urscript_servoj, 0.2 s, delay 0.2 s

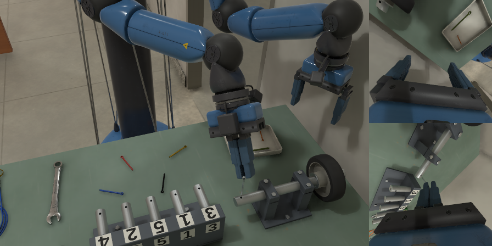R joints -43 43 51 -25 -61 83, 657 207 142, 64 9 -76, 40 80 44, 6. L joints 29 18 98 1 -114 98, 479 434 117, 3 0 -100, -80 -60 -2, 94. Torso joints 708. Camera 1067 30 661, -73 11 -68, 16 99 -1
servoj([-0.7471, 0.7442, 0.8862, -0.4333, -1.0633, 1.4472]) # right
rq_move(238) # right
servoj([0.5106, 0.3103, 1.7027, 0.0225, -1.9854, 1.7189]) # left
rq_move(0) # left
set_torso([0.708])

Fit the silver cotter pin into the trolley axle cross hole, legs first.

servoj([-0.7493, 0.7485, 0.8548, -0.4405, -1.0401, 1.4630]) # right
rq_move(255) # right
